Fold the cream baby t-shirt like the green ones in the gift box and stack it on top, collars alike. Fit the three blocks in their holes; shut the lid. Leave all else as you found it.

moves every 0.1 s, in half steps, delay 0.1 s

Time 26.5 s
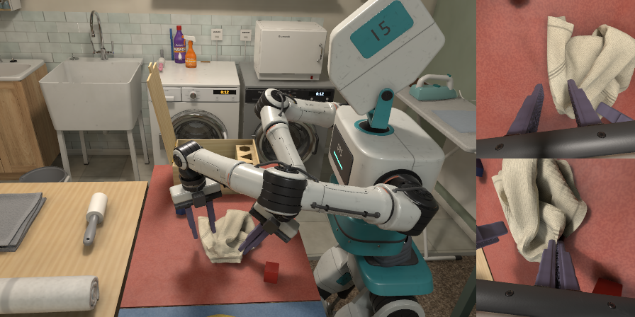C530 R508688447447585508580553470003e526603509 L480682455513599505593486535042e524603401

L500500500
hold
L502502500
L502506498
L504508496
L504508494
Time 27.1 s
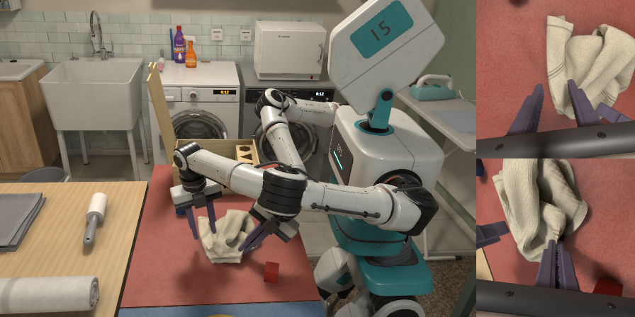C530 R508688446447585508580552470003e526603509 L481682455513599505593486535042e524604400

L504510496
L504510498
L502510498
L502510496500500502500
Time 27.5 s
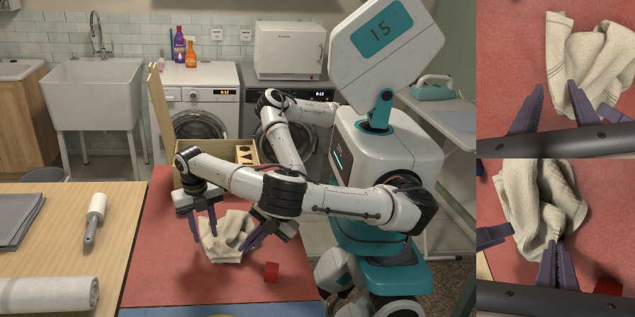C530 R508688446447585508580552470003e526603509 L481684454513599505593486535042e525604399

L502512496
L502510498
L502512500
L500512500
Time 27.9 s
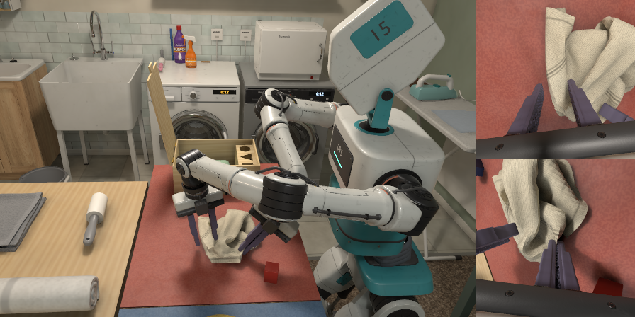C530 R508688446447585508580552470003e526603509 L482687454513599505593486535042e525605398

L500512500
L502512500
L502512500
L500510500
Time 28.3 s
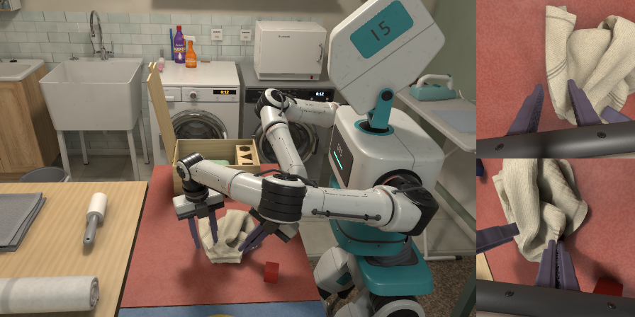C530 R508688446447585508580552470003e526603509 L482689454513599505593486535042e524606398

L500510500
L500510500
L500510500
hold
